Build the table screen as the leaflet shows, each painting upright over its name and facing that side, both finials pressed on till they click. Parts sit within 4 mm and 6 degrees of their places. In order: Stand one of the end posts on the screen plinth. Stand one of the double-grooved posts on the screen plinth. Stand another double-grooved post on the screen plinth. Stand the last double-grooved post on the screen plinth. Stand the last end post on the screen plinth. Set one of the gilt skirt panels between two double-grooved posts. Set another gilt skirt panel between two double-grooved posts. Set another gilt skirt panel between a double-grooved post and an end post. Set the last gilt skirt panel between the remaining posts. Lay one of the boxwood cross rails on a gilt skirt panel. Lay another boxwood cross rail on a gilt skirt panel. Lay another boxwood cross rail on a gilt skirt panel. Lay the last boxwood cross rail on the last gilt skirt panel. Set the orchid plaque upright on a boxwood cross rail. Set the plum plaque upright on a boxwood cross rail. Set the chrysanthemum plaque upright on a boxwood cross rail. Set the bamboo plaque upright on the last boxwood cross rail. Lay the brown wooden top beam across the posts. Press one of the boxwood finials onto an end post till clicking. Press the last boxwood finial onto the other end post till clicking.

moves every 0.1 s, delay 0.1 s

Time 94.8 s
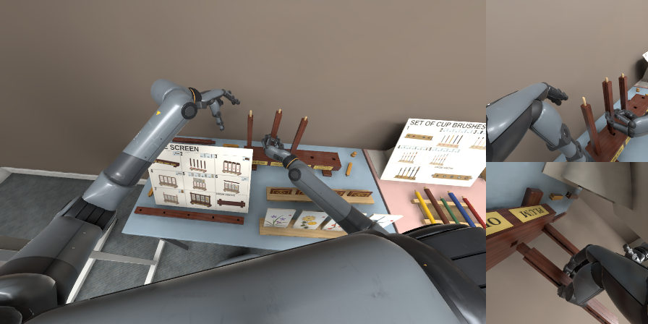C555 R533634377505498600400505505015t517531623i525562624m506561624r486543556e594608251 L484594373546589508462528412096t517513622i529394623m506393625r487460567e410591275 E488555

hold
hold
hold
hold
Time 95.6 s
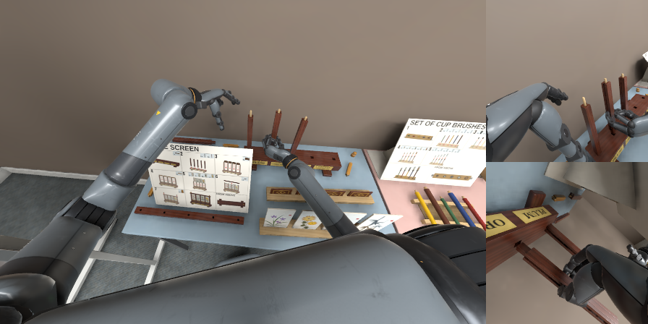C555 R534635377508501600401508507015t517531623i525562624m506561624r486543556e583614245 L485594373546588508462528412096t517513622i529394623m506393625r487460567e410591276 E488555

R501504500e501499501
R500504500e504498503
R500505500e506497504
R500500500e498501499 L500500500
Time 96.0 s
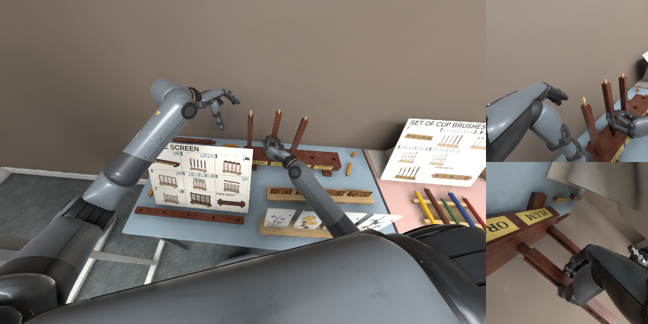C555 R534636377508500600401507508015t517531623i525562624m506561624r486543556e584613246 L484594373546588509462528412096t517513622i529394623m506393625r487460567e410591276 E488555

hold
hold
hold
hold
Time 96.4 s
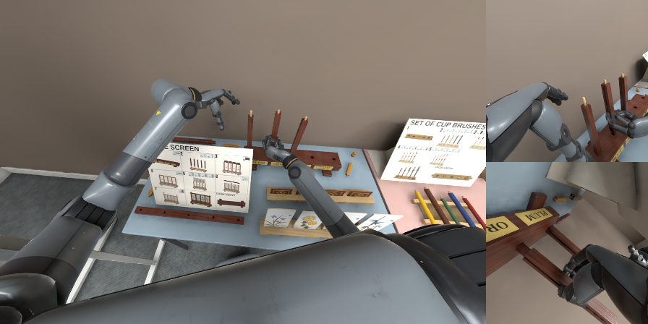C555 R534636377508501600401508508015t517531623i525562624m506561624r486543556e583614245 L485594373546588508462528412096t517513622i529394623m506393625r487460567e410591275 E488555

hold
R500499500
R501497500
hold
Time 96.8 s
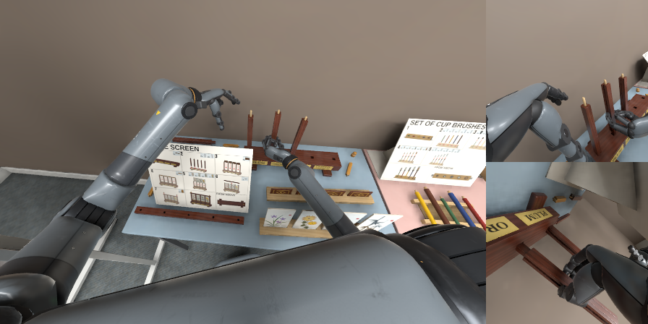C555 R534636377508501600401508507015t517531623i525562624m506561624r486543556e583614245 L485594373546588508462528412096t517513622i529394623m506393625r487460567e410591276 E488555

R500497500
hold
hold
hold
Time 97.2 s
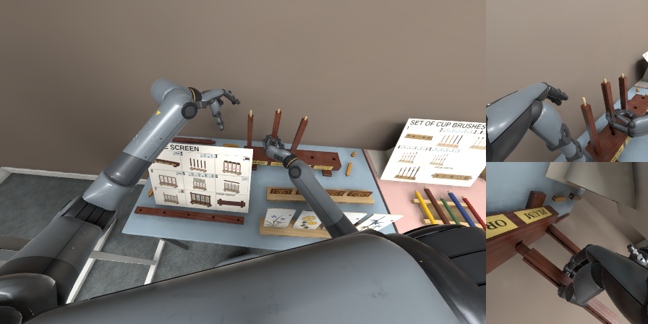C555 R534635377508501600401508508015t517531623i525562624m506561624r486543556e582614245 L485594373546588508462528412096t517513622i529394623m506393625r487460567e410591276 E488555

R499499499
R498498499501501501500
hold
R498498500
R499499500500500501500
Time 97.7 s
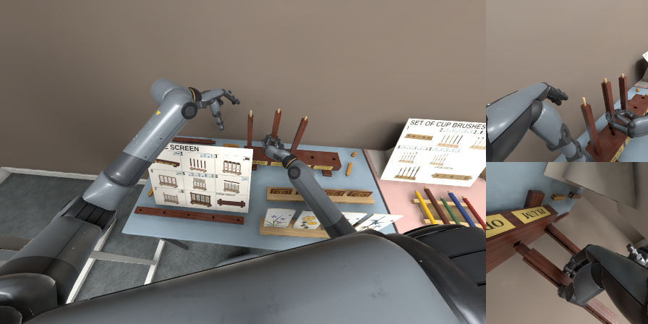C555 R534634377509500600401507508015t517531623i525562624m506561624r486543556e581615244 L485594373546588509462528412096t517513622i529394623m506393625r487460567e410591276 E488555

hold
hold
hold
hold
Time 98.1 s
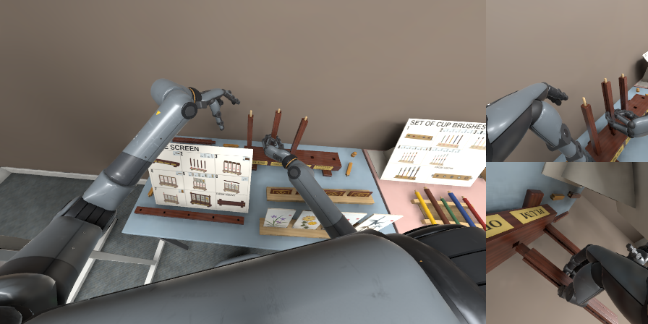C555 R533634377509500600401506508015t517531623i525562624m506561624r486543556e582614245 L485594373546588508462528412096t517513622i529394623m506393625r487460567e410591276 E488555

R500501500501499500500
R500503500
R501504500
R500505499
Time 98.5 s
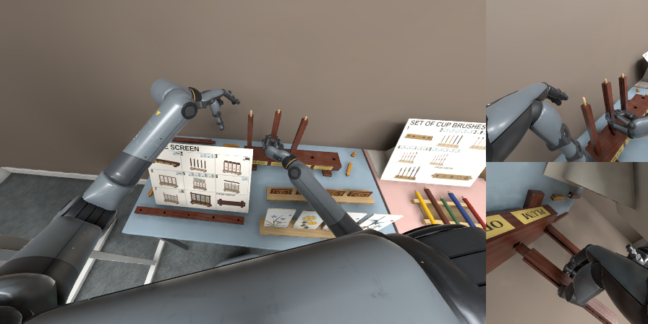C555 R533635377508500600400506508015t517531623i525562624m506561624r486543556e586612247 L485594373546588509462528412096t517513622i529394623m506393625r487460567e410591276 E488555

R500505499
R500505499
R500505500
R500506500
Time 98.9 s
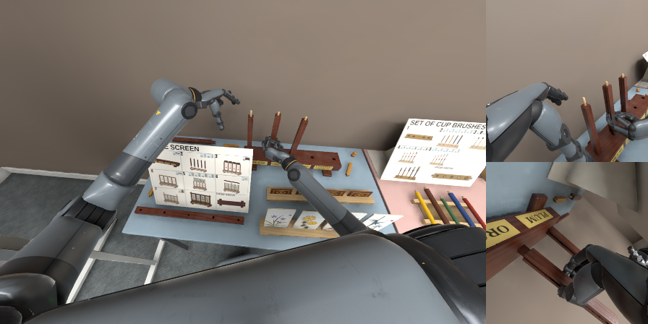C555 R533638377508499600400506508015t517531623i525562624m506561624r486543556e591610250 L485594373546588509462528412096t517513622i529394623m506393625r487460567e410591276 E488555

R500505500
R500505499
R500505499
R500504500
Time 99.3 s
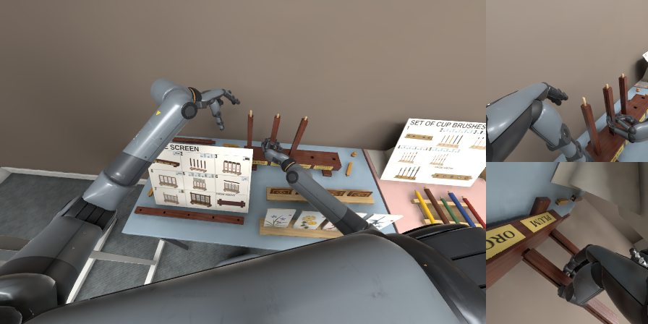C555 R533640377508500600400506508015t517531623i525562624m506561624r486543556e593608252 L485594373546588508462528412096t517513622i529394623m506393625r487460567e410591276 E488555

R500503500
R500502500
hold
hold
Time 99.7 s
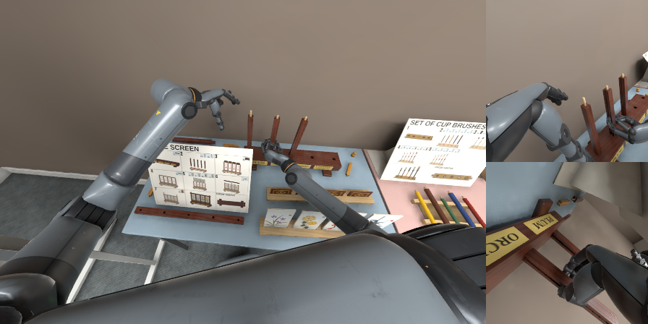C555 R533641377508499600400506508015t517531623i525562624m506561624r486543556e594607254 L485594373546588508462528412096t517513622i529394623m506393625r487460567e410591275 E488555

R500500499t502524491i499488496m500486493 L500494500
Rt501509498i500496499m500495498 L500488500
Rt500499500i500501500m500501500 L501481500
Rt500499500i500501500m500501500 L501477500
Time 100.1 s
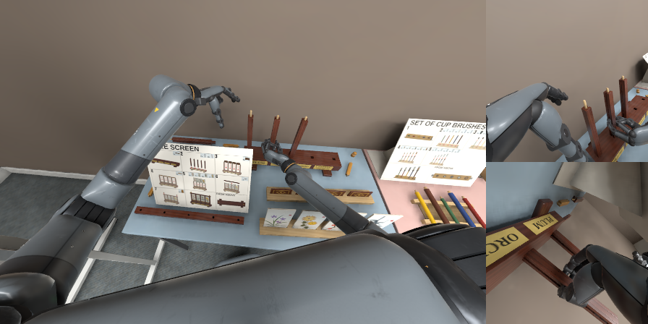C555 R533641377508499600400506508017t517529624i525563624m506562624r486543556e595607254 L485589374546588509462528412096t517513622i529394623m506393625r487460567e410589277 E488555

Rt500499500i500502500m500502500 L500480500
R500500499t500499500i500502500m500502500 L500486499
R499499496t500495500i501506500m500506500r500499502 L500493499
R499497491t500491499i501509500m500509500r500499505
